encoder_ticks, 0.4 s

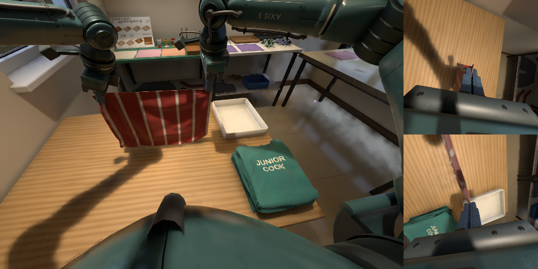R joints 114 27 -102 85 -81 83 -32, 547 -115 1080, 24 0 -97, 97 -2 24, 2. L joints 120 28 -117 88 90 -92 -37, 546 224 1073, 24 43 -87, 97 -7 23, 2. Torso joints 387. Base. Head -10 46. Camera 109 -14 1316, 68 -12 -72, -17 -99 0
3340,2354,882,3016,1127,2992,1679,2,3419,2362,714,3054,3077,1000,1625,2,387,0,0,2048,1935,2572

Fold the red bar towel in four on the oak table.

3352,2387,881,3107,1112,2983,1737,1,3434,2396,717,3141,3069,997,1677,1,387,0,0,2048,1935,2573
